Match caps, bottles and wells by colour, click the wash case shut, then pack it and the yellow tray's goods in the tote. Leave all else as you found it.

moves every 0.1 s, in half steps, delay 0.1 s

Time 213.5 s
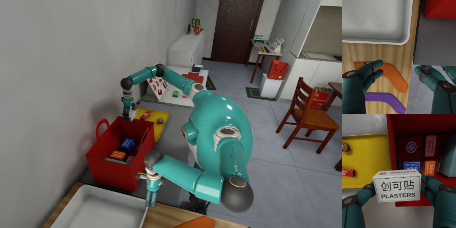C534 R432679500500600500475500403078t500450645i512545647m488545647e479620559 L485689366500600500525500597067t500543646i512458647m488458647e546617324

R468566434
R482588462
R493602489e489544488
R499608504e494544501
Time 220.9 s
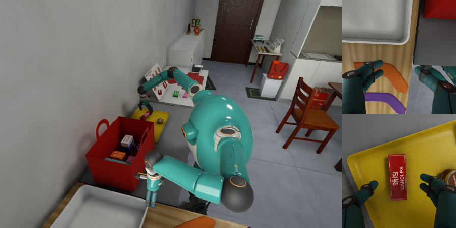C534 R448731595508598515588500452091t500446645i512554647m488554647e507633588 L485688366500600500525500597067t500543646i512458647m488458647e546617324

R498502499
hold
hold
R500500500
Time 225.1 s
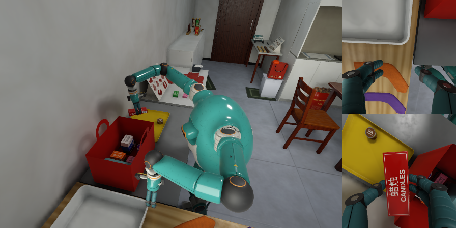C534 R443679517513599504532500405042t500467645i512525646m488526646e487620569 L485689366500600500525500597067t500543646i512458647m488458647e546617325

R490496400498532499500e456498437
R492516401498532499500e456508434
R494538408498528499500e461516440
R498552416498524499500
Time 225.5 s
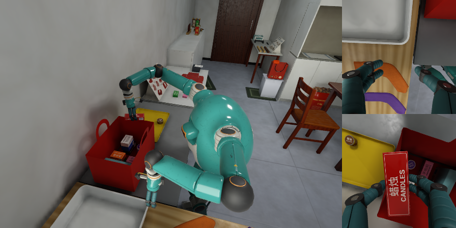C534 R441678495515599501508500400042t500467645i512525646m488526646e477619555 L485689366500600500525500597067t500543646i512458647m488458647e546617325

R500566423500522500500
R501572429500518500500
R503582436498514499500
R502584443498514499500
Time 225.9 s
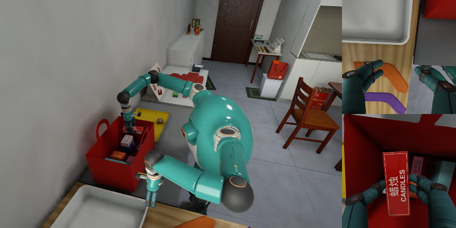C534 R441692477516599498491500400042t500467645i512525646m488526646e470626543 L485688366500600500525500597067t500543646i512458647m488458647e546617324

R502586446500514500500e485542452
R504586447500512500500e487542449
R503586448500510500500e490548448
R503588451498510499500e492554450
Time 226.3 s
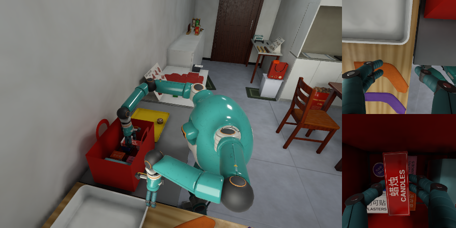C534 R442711465516599497481500402042t500467645i512525646m488526646e466636532 L485688366500600500525500597067t500543646i512458647m488458647e546617325

R503574461498508499500e496544461
R503558474500506500500
R502542488
R500530497
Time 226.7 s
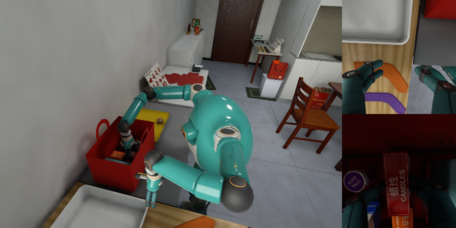C534 R443728456517598496475500403042t500467645i512525646m488526646e465646522 L485689366500600500525500597067t500543646i512458647m488458647e546617324

R499516502
R500504500
hold
hold
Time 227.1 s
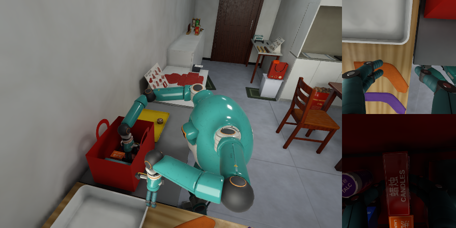C534 R443732456517598496475500403042t500467645i512525646m488526646e465648521 L485688366500600500525500597067t500543646i512458647m488458647e546617324

hold
R500500500
hold
hold
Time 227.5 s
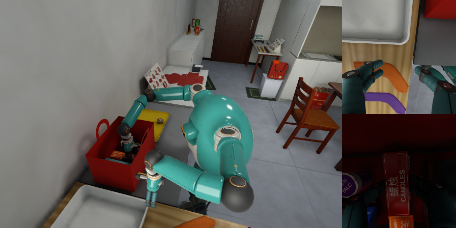C534 R443732456517598496475500403042t500467645i512525646m488526646e465648521 L485689366500600500525500597067t500543646i512458647m488458647e546617324

hold
R500500500
hold
hold
hold
R500500500
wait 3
Rt500508498m500494499
R500502500t500503500i500497500m500498500
R502504501t500499500i500501500m500501500
Rt500498500i500502500m500502500
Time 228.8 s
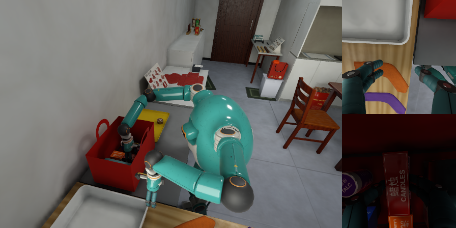C534 R443732456517598496475500403043t500466645i512526647m488526646e465648521 L485688366500600500525500597067t500543646i512458647m488458647e546617324

Rt500497500i500503500m500503500
Rt500496500i500504500m500504500
Rt500495500i500509500m500510500
Rt500499500m500512500
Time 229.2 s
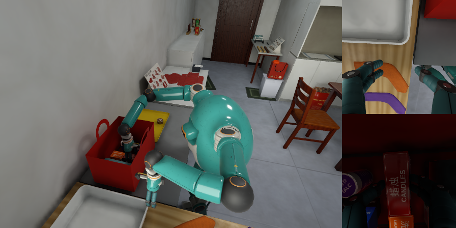C534 R443732456517598496475500403049t500463645i512530647m488528646e465649521 L485689366500600500525500597067t500543646i512458647m488458647e546617324

Rm500512501
Rt500501500m500503500
Rm500499500
hold
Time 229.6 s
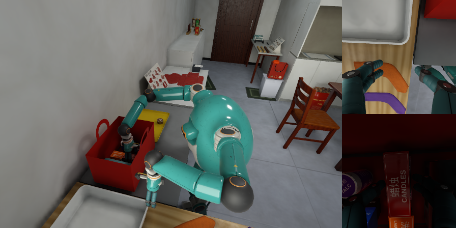C534 R443732456517598496475500403059t500462645i512536647m488539646e465649521 L485689366500600500525500597067t500543646i512458647m488458647e546617324

hold
hold
R500486500t500494500i500506500m500505500
R500470503
R500446516
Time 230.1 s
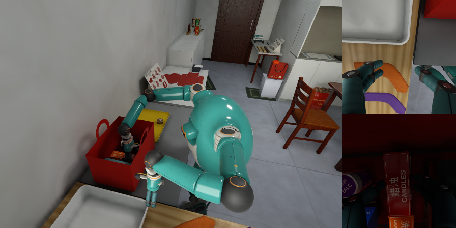C534 R443731456517598496475500403060t500461645i512538647m488538646e465648522 L485689366500600500525500597067t500543646i512458647m488458647e546617324

R501430531
R502416545
R503410554i500501500e509442559
R503410557e515440558
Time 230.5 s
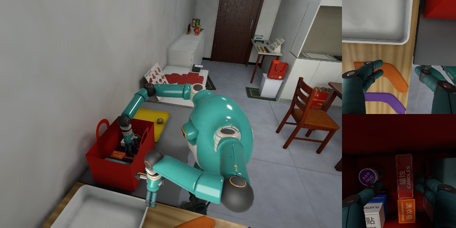C534 R443716462516599496475500403069t500456645i512542647m488542646e466640530 L485689366500600500525500597067t500543646i512458647m488458647e546617324

R503412557
R504410559500500500500
R507414562
R512418568502498501500
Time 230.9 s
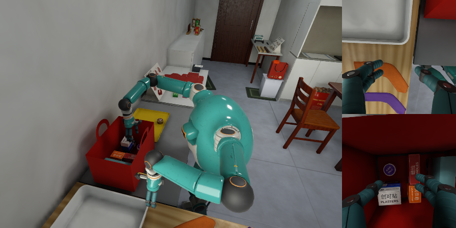C534 R444696475516599495475500403069t500456645i512543647m488542646e470628543 L485689366500600500525500597067t500543646i512458647m488458647e546617324

R520426575502496504500e540456565
R530440581501496506500e549460573
R539454585502496507500
R547476589503494510500
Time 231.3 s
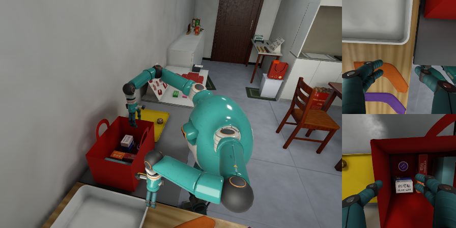C534 R448680491513599496477499403069t500456645i512543647m488542646e479619558 L485689366500600500525500597067t500543646i512458647m488458647e546618324

R550500591503492510500
R548522590504494508500
R544534589502496507500
R539546585501496506500
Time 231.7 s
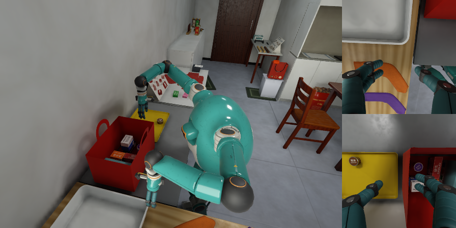C534 R458679511505600498481499402069t500456645i512543647m488542646e495617576 L485688366500600500525500597067t500543646i512458647m488458647e546617324

R537552586502496504500
R533558583
R530560581502498501500
R528564581
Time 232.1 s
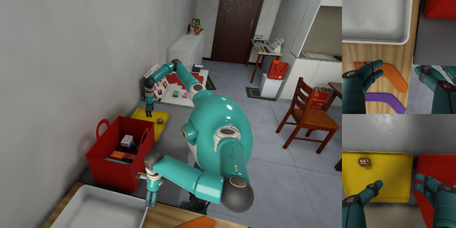C534 R467690530502600499484499401069t500456645i512543647m488542646e513618588 L485688366500600500525500597067t500543646i512458647m488458647e546617324

R526566580500500503500
R524568578
R524566578
R524568578
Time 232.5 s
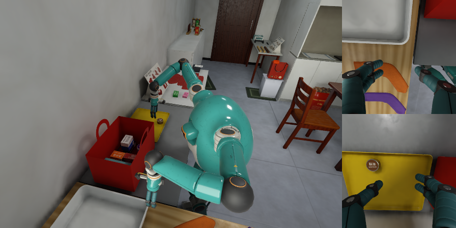C534 R473705548501600499485499401069t500456645i512543647m488542646e526618592 L485688366500600500525500597067t500543646i512458647m488458647e546617324

R523570577502500501500
R524570576
R522570572
R516566557
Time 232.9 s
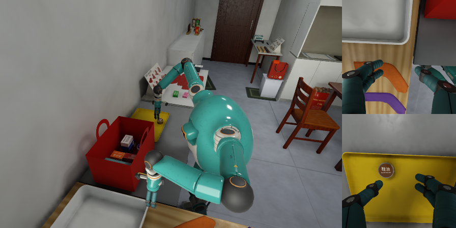C534 R478720565500600499485499401069t500456645i512543647m488542646e532617593 L485689366500600500525500597067t500543646i512458647m488458647e546617324

R511556537
R506534518
R501514506
hold
